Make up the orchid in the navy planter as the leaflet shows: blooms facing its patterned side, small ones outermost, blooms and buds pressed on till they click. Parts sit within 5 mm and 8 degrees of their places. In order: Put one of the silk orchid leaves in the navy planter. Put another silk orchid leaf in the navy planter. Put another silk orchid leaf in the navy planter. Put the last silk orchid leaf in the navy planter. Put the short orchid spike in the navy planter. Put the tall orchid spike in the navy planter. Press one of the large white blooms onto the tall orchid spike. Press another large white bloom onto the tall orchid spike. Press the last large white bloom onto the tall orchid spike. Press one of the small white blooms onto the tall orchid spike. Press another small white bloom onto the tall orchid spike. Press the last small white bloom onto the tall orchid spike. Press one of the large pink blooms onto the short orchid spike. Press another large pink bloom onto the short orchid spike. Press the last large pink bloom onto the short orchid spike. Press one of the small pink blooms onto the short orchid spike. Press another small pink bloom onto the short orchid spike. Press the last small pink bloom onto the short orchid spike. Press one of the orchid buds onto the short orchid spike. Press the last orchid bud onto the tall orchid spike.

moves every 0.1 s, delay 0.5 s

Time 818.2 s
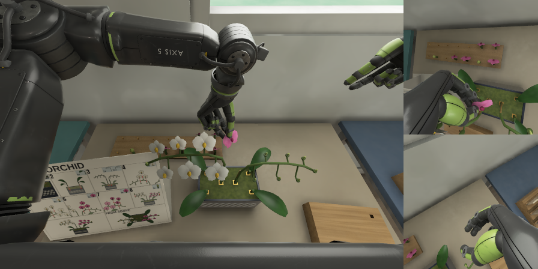C554 R590562332445583498574550544025t515527624i523567625m506567625r490540566l479539560e629537257 L518590314530584455558446438000t515463624i524449626m506447625r490459561l478460555e440528311 E500554

L520514474500511500500e528515498
L511514485e516520501
L503509494500500499500e506516502
hold
hold
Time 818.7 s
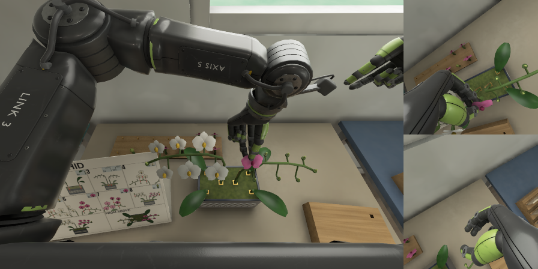C554 R590562332445583498574550544025t515527624i523567625m506567625r490540566l479539560e628537257 L531591297500584445516446418000t515463624i524449626m506447625r490459561l478460555e457528310 E500554

hold
L500502498501500500500
L501505498502500500500
L500506498
L498504498
